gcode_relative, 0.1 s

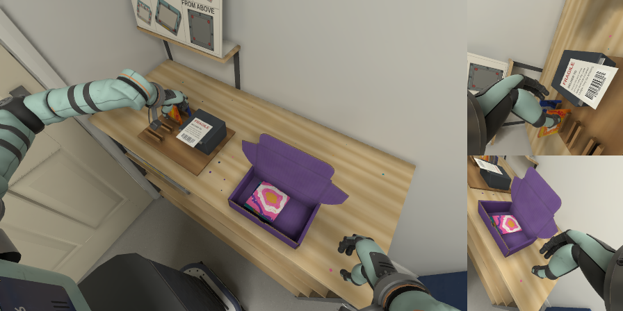R 447 -229 178, -7 12 -99, 88 48 0, 26, tips 13 20 105, 18 59 105, 3 58 105. L 491 356 147, -1 34 -94, -100 7 3, 43, tips 12 -12 104, 18 -67 105, 3 -67 105. Base. Camera 281 -133 646, 36 40 -84, 68 -73 -6

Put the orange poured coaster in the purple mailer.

T2 G91 G1 X3.7 Y23.4 Z0.2 A0.0 B-0.2 C2.4 S42.7
